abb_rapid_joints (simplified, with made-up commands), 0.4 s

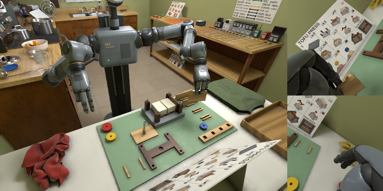R joints 42 51 -17 118 47 -101 44, 590 -223 254, 0 0 -100, 100 0 0, 96, tips 16 -12 122, 29 106 123, 6 107 124, -13 40 66. L joints 70 96 -71 115 77 -40 31, 623 321 209, 14 -1 -99, -95 27 -13, 3, tips 17 -36 123, 24 -55 125, 6 -55 124, -13 -42 57. Torso joints 615. Camera 1155 -154 672, -76 25 -60, 31 95 0
T_ROB_R: MoveAbsJ [42.1,50.7,-17.5,118.4,46.8,-100.5,44.1], v10, fine, tool0;
T_ROB_R: g_MoveTo 96.0;
T_ROB_R: Set_thumb [16.5,-12.4,121.8];
T_ROB_R: Set_index [29.1,105.9,123.5];
T_ROB_R: Set_middle [5.6,106.8,124.5];
T_ROB_R: Set_ring [-13.1,40.3,66.2];
T_ROB_L: MoveAbsJ [69.8,95.8,-71.1,115.1,77.5,-40.4,30.5], v10, fine, tool0;
T_ROB_L: g_MoveTo 2.6;
T_ROB_L: Set_thumb [16.7,-35.7,123.2];
T_ROB_L: Set_index [24.2,-55.0,124.6];
T_ROB_L: Set_middle [5.6,-54.7,124.5];
T_ROB_L: Set_ring [-13.5,-41.9,57.2];
Set_torso [615.0];

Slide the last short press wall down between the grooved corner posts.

T_ROB_R: Set_thumb [16.6,-11.9,122.2];
T_ROB_R: Set_index [29.1,105.4,123.8];
T_ROB_R: Set_middle [5.6,106.9,124.3];
T_ROB_R: Set_ring [-13.2,40.3,66.3];
T_ROB_L: MoveAbsJ [69.7,97.2,-67.9,119.3,92.1,-34.4,9.8], v150, fine, tool0;
T_ROB_L: g_MoveTo 0.0;
T_ROB_L: Set_thumb [18.9,-54.4,116.0];
T_ROB_L: Set_index [23.2,-45.0,120.7];
T_ROB_L: Set_middle [5.6,-45.0,119.6];
T_ROB_L: Set_ring [-13.2,-41.1,57.6];
